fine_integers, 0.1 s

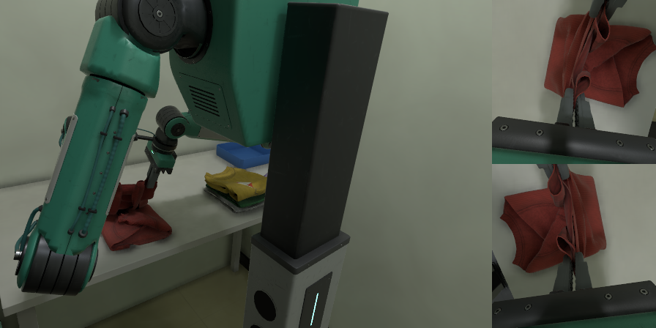R 379 90 134, 27 20 -94, 96 -18 24, 5. L 401 210 135, 22 -27 -94, -97 5 -25, 4. Base. Camera -475 513 603, 67 -63 -38, -66 -75 9
37900,8964,13415,23301,19981,5257,515,40069,21028,13461,20784,-22698,5538,434,0,0,0

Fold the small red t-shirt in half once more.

37257,9047,13070,23164,19904,5417,649,39433,21109,13157,20799,-22745,5682,0,2,-2,-1
